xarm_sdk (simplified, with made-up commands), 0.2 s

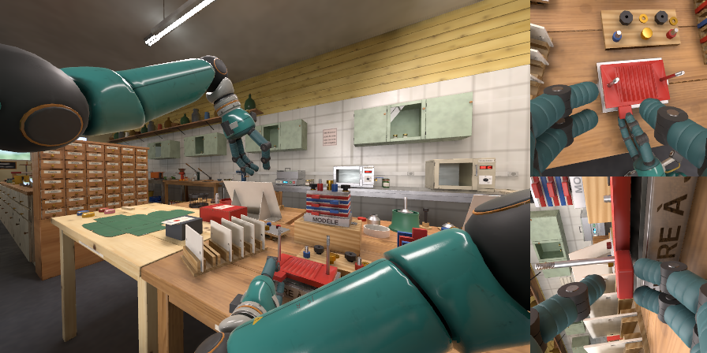R 591 -17 55, 95 -27 -13, -12 4 -99, 20, tips 0 -18 145, 12 19 147, -12 19 147. L 659 25 308, 27 -43 -86, -64 -75 18, 30, tips 0 24 145, 12 -23 147, -12 -23 147. Base. Head 1 1. Camera 198 1 292, 100 1 -3, 1 -100 0
right.set_servo_cartesian([590.9, -17.0, 55.3, -97.2, 0.4, -106.0])
right.set_gripper_position(135)
right.move_thumb(0.0, -18.3, 145.3)
right.move_index(11.5, 19.0, 147.0)
right.move_middle(-11.5, 18.6, 146.8)
left.set_servo_cartesian([659.5, 25.2, 307.7, 168.2, -28.4, -34.6])
left.set_gripper_position(202)
left.move_thumb(0.0, 24.2, 145.4)
left.move_index(11.5, -22.7, 146.6)
left.move_middle(-11.5, -22.9, 146.5)
base.move(0.0, 0.0, 0.0)
head.move(0.8, 1.4)

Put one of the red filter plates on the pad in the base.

right.set_servo_cartesian([575.8, -12.2, 55.3, -97.2, 0.4, -106.0])
right.set_gripper_position(149)
right.move_thumb(0.0, -19.4, 145.3)
right.move_index(11.5, 19.0, 146.0)
right.move_middle(-11.5, 18.6, 146.7)
left.set_servo_cartesian([659.3, 25.2, 308.0, 168.2, -28.4, -34.7])
left.set_gripper_position(203)
left.move_thumb(0.0, 23.7, 145.3)
left.move_index(11.5, -22.6, 146.5)
left.move_middle(-11.5, -23.0, 146.5)
base.move(0.3, 0.0, 0.0)
